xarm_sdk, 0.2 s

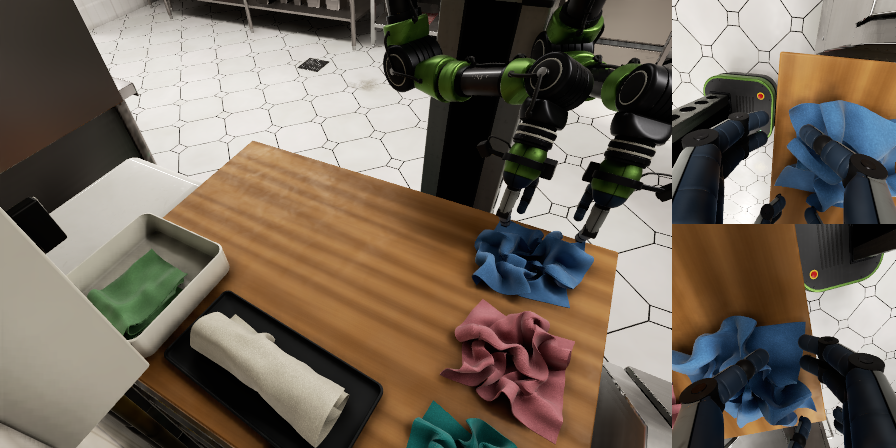R 359 189 54, -2 4 -100, -99 16 3, 29, tips 0 -24 145, 12 22 147, -12 23 147. L 335 311 50, -6 -4 -100, 100 -1 -6, 30, tips 0 24 146, 12 -23 147, -12 -24 147. Base. Camera 961 200 600, -57 -39 -72, -49 87 -7
right.set_servo_cartesian([358.5, 188.7, 53.6, 178.5, 2.0, -99.0])
right.set_gripper_position(195)
right.move_thumb(0.0, -23.5, 144.9)
right.move_index(11.5, 22.4, 147.0)
right.move_middle(-11.5, 22.6, 147.2)
left.set_servo_cartesian([334.8, 311.0, 49.7, -176.3, 2.2, 89.5])
left.set_gripper_position(205)
left.move_thumb(0.0, 24.2, 145.7)
left.move_index(11.5, -23.0, 146.8)
left.move_middle(-11.5, -23.5, 147.0)
base.move(0.0, 0.0, 0.0)

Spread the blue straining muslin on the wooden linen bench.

right.set_servo_cartesian([354.5, 188.8, 33.9, 178.4, 2.0, -99.1])
right.set_gripper_position(196)
right.move_thumb(0.0, -24.1, 145.0)
right.move_index(11.5, 22.4, 147.1)
right.move_middle(-11.5, 22.5, 147.3)
left.set_servo_cartesian([333.4, 310.2, 40.3, -176.0, 2.1, 89.9])
left.set_gripper_position(203)
left.move_thumb(0.0, 24.8, 145.7)
left.move_index(11.5, -23.6, 146.8)
base.move(0.0, -0.1, 0.0)
